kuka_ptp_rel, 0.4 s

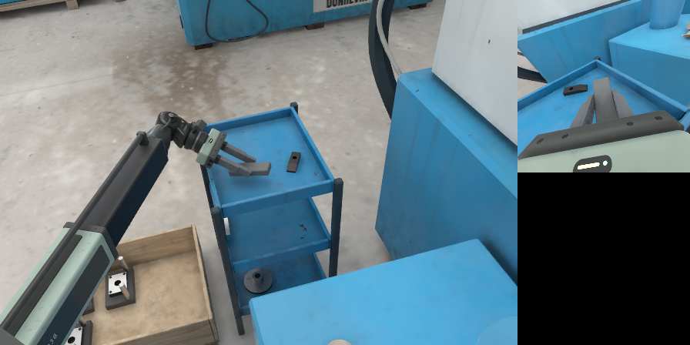R joints 73 289 -62 -90 91, 66 -840 691, -85 -25 -46, -28 96 -1, 39. Torso joints 310. Camera -498 -77 1516, 43 -61 -67, -86 -51 -8

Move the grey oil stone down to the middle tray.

PTP_REL {A1 3.81, A2 -93.0, A3 -2.87, A4 17.04, A5 -7.33}
GRIP(29.6)
